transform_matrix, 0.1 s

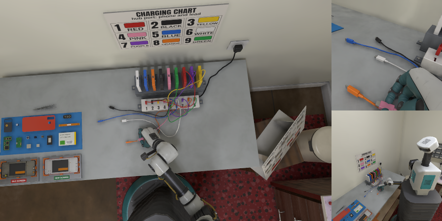R 425 -233 818, 19 45 -87, 94 -34 3, 1, tips 19 35 107, 18 58 107, 7 44 64, -10 41 57, -21 40 52. Base. Camera 283 -297 2091, 14 -10 -99, -63 -78 -1
matrix: 0.286 0.939 0.189 0.425 0.825 -0.342 0.450 -0.233 0.487 0.028 -0.873 0.818; gripper: 0.001; thumb: 0.019 0.035 0.107; index: 0.018 0.058 0.107; middle: 0.007 0.044 0.064; ring: -0.010 0.041 0.057; little: -0.021 0.040 0.052
base: 0.000 0.000 0.000

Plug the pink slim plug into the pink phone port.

matrix: 0.284 0.939 0.192 0.426 0.825 -0.341 0.450 -0.233 0.488 0.030 -0.872 0.829; gripper: 0.000; thumb: 0.019 0.043 0.102; index: 0.020 0.050 0.104; middle: 0.007 0.045 0.062; ring: -0.010 0.041 0.056; little: -0.021 0.041 0.051
